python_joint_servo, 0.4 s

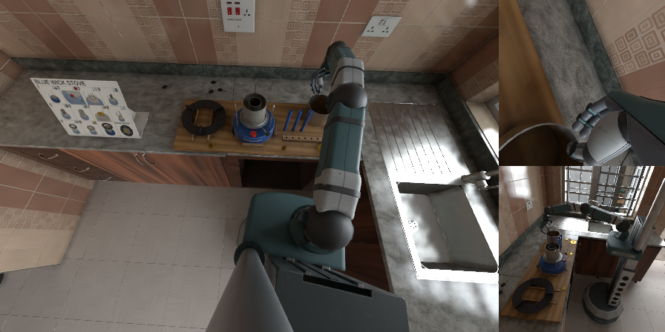R joints 2 70 39 53 -34, 778 -30 159, -23 -33 -91, 83 42 -36, 18, tips 15 31 124, 24 63 125, 6 64 125. Torso joints 784. Base. Head 12 67. Camera -3 185 831, 38 8 -92, 20 -98 0
arm.servo_j([0.033, 1.216, 0.680, 0.925, -0.602])
arm.gripper.move(0.018)
arm.move_thumb(0.015, 0.031, 0.124)
arm.move_index(0.024, 0.063, 0.125)
arm.move_middle(0.006, 0.064, 0.125)
torso.move(0.784)
base.move(0.000, 0.000, 0.000)
head.move(0.205, 1.172)

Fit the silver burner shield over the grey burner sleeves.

arm.servo_j([0.036, 1.329, 0.531, 0.961, -0.596])
arm.move_thumb(0.015, 0.030, 0.124)
